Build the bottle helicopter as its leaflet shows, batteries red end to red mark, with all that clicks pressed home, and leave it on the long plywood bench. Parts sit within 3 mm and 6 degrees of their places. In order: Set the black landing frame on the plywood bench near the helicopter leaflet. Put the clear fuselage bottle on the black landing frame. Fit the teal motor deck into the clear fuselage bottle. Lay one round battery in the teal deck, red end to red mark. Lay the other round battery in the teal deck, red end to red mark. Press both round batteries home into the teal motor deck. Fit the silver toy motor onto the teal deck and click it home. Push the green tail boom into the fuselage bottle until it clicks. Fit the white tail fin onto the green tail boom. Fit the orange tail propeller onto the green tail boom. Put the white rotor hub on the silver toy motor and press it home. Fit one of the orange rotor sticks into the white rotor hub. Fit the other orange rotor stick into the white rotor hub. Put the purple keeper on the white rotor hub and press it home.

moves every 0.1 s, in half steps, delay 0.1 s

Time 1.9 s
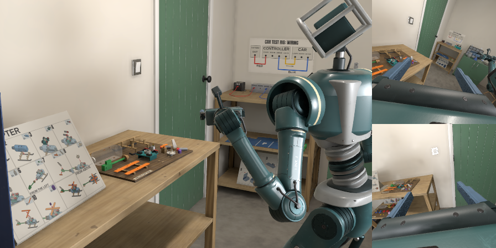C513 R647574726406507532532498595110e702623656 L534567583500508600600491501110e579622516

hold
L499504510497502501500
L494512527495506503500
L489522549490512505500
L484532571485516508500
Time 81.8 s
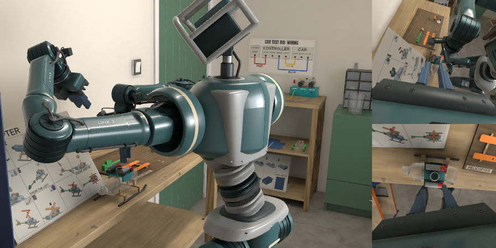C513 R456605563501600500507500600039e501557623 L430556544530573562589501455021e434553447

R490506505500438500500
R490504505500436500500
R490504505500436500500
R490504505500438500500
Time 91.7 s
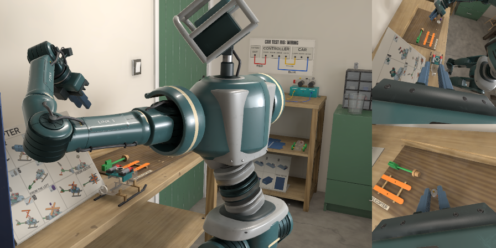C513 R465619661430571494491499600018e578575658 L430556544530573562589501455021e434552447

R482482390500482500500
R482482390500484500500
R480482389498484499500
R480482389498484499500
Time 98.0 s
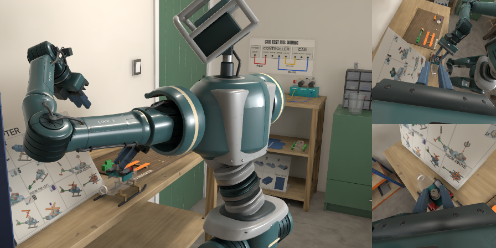C513 R449611565441571462444499583029e528584644 L430556544530573562589501455021e434552447

R515444511 L506534550497502501500
R531436520e515458526 L507542565
R544434526 L509548578496500501500
R546442529 L509552585495502503500
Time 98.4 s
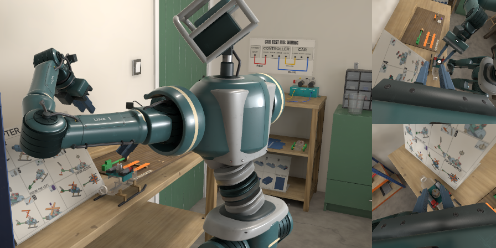C513 R453600567441571462444499583029e529578647 L431563554531573561589501454026e429552452

R537456524 L508556588497502503500
R524470516 L509556586497502501500
R512486508 L509556586497500501500
L509556586497500503500e473502582
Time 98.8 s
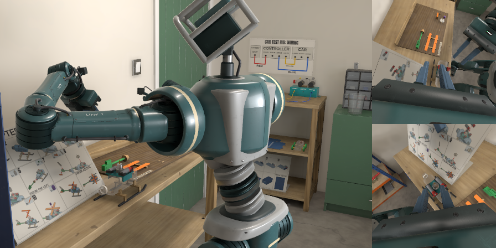C513 R461590572441571462444499583029e535572652 L433575573531576558588501452026e421552468

L509556586497502503500e477502581
L508554588497502503500
L508556588
L509556586497500501500
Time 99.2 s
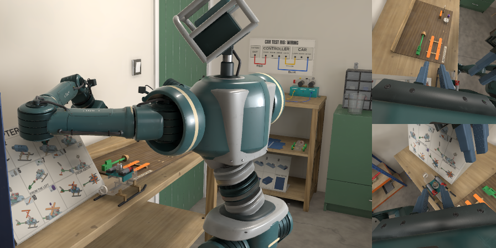C513 R461589573441571462444499583029e535572653 L435587591530578555587501451026e415553486

L507556586495500503500
L506554588497502503500
L508556588497502503500
L509556586
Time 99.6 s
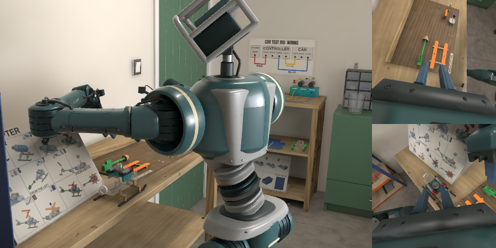C513 R461589573441571462444499583029e535572653 L437599610530580552586501449026e415557506

L507554586497500501500
L506554583497502503500
L505550573497502503500
L505546558
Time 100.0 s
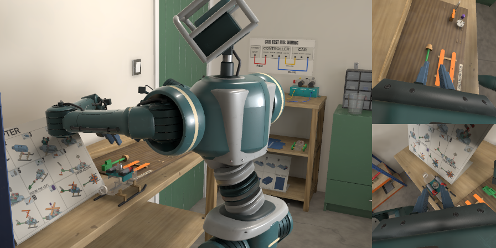C513 R461589573441571462444499583029e535572653 L439611629530581550585501448026e420563526

L500538534
L498532512
L497516501
hold
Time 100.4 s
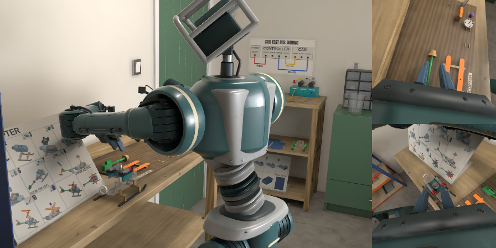C513 R461589573441571462444499583029e535572653 L440619637529582549585501448026e424567534

L498500499
L498500499
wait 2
L501510509
L505520518
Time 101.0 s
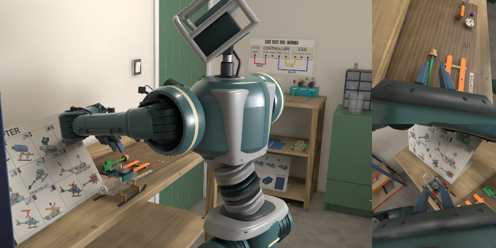C513 R461589573441571462444499583029e535572653 L440620637529582549585501448026e424568534

L509532526498500499500
L507536525
L507536519
L503532511500498500500
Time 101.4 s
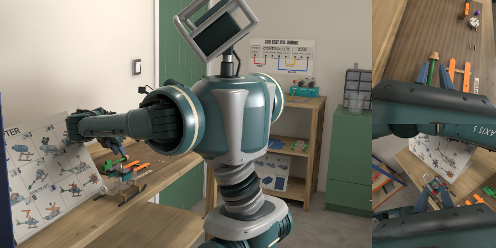C513 R461589573441571462444499583029e535572653 L441626642530582549585500448026e428571540

L501528504
L498524499
hold
L500504500
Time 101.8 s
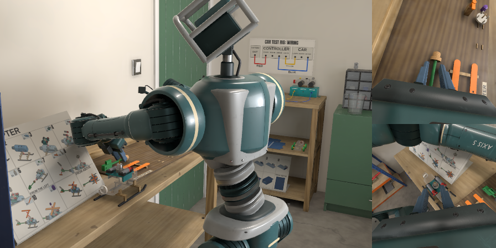C513 R461589573441571462444499583029e535572653 L441632643529582549586500448026e430574542

hold
L500500500500500500474
hold
hold
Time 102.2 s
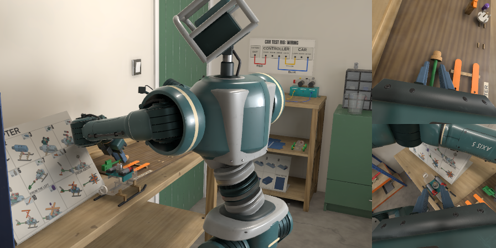C513 R461589573441571462444499583029e535572653 L441633643529582549586500448021e430575542

hold
hold
hold
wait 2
L500486500
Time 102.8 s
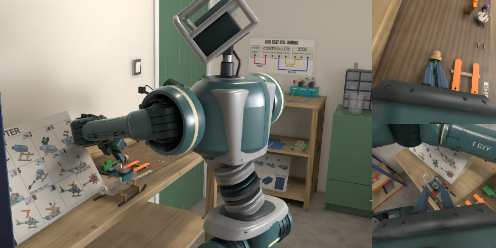C513 R461589573441571462444499583029e535572653 L441632643529582549586500448007e430575542

L502470501
L502456501
L500450500
L500456500
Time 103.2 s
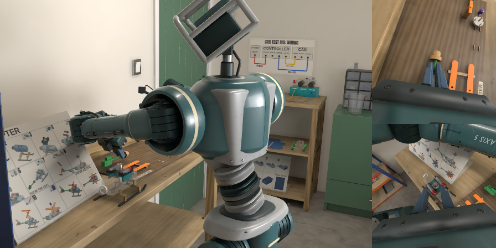C513 R461589573441571462444499583029e535572653 L442627643529582549586500449007e429572541

L500468500
L502484501
L500494500
hold
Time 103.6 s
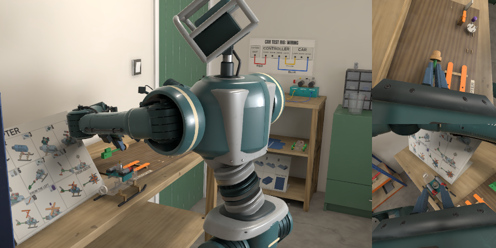C513 R461589573441571462444499583029e535572653 L442620643529582549586500449007e428568541

hold
hold
hold
L500502500
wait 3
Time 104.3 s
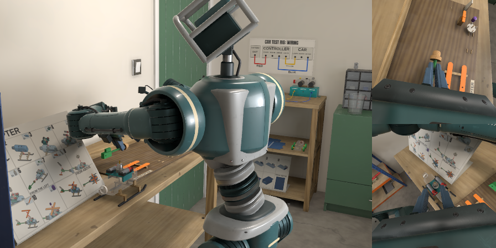C513 R461589573441571462444499583029e535572653 L442620643529582549586500449007e428568541

R500512506500496500483 L500484500e497484497
R500528513498488499500 L500462500
R502546520498480499500 L500438500
R502560526499474502500 L503422497
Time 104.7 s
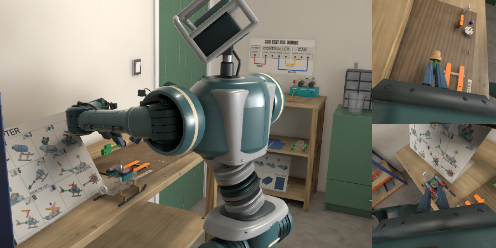C513 R461593574444571458439499579013e538574653 L442615643529582549586500449007e428565540

R503572532499470502500 L500414479
R504580535498466499500 L498418458
R505584537498464499500 L495446429
R505580537499464502500 L493478408
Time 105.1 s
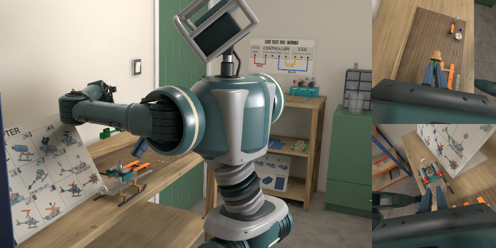C513 R462609581455570445423500563012e547581655 L441598637528582549586501449007e424556536

R503572530499470502500 L492498397
R504560522500478500500 L493506395498500499500
R503544511500488500500 L493508393
R501530504 L493510393498498499500
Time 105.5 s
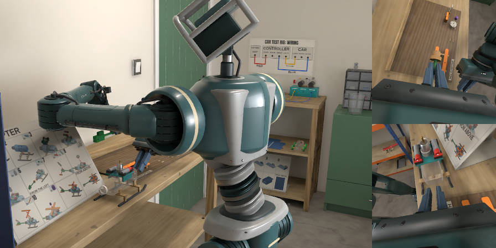C513 R463624587466569436412500547012e550587653 L440597615528582549586501450007e416555515

R500516500 L493510393e493498393
L493510395
L493508395497500501500
L493508395
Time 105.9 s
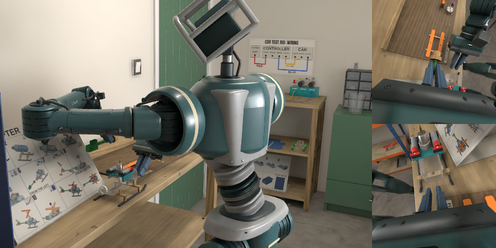C513 R463627587466569436412500547012e551589652 L438598592528583549587501451007e415555492

L493508395
L491510395498498499500
L491510395
L493508395499498502500
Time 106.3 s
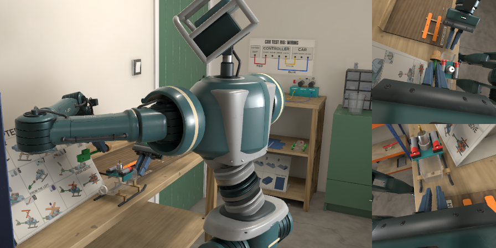C513 R463627587466569436412500547012e551589652 L436600569527583549588500452007e420556469

L493506395
L493508395
L492514397498500499500
L492524403
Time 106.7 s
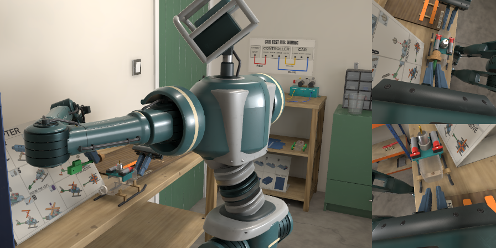C513 R463627587466569436412500547012e551589652 L435601546526583549588501452007e433556447

L493548427497498501500
L495568455
L496576480
L495574494
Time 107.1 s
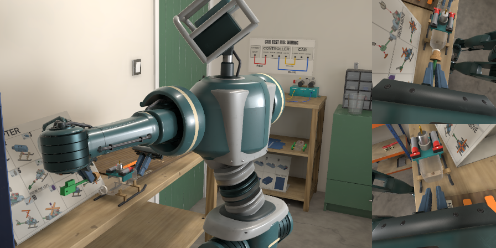C513 R463627587466569436412500547012e551589652 L434613533525583549588501453007e446555436

L498558499
L498538499
L500518500
L499506502
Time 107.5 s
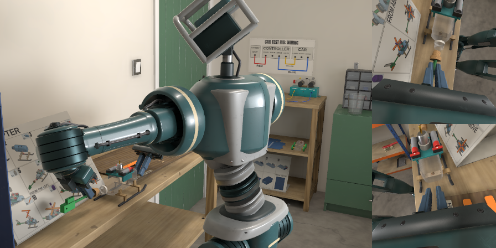C513 R463627587466569436412500547012e551589652 L434624533525583549588501453007e444556437

hold
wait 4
L500498500
hold
hold
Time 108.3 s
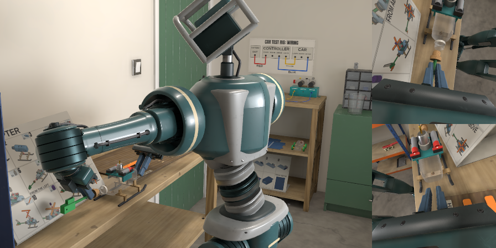C513 R463627587466569436412500547012e551589652 L434624533525584549588501453007e443556437

hold
R492498493503498499500 L503502499501500498500
R486496485503496499500 L504504499
R484494483503496499500 L504506499503498497500
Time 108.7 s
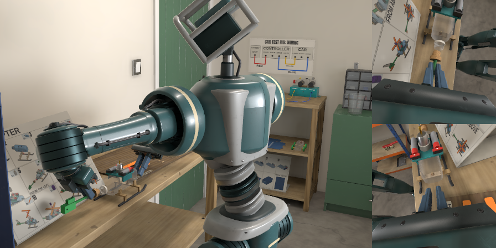C513 R462626586467570436411500546012e550589652 L434624533526583549588500453007e443556437

R486494485503496499500 L506506500
L505504504
L506502508501500498500
L508500515
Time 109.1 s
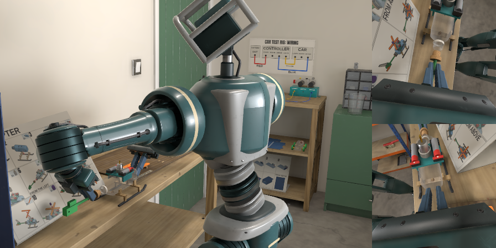C513 R459625584469571436410500544012e545588651 L435625533527582550589500454007e444556437

R500500500 L511500520
L512500521
L509500518
L505500510
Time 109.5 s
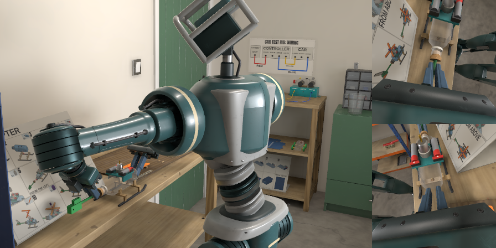C513 R459625584469571436410500544012e545588651 L437625537527582550589499454007e441557439

hold
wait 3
R497502495 L501500504
R496502492 L503502505
R495502490 L504502508
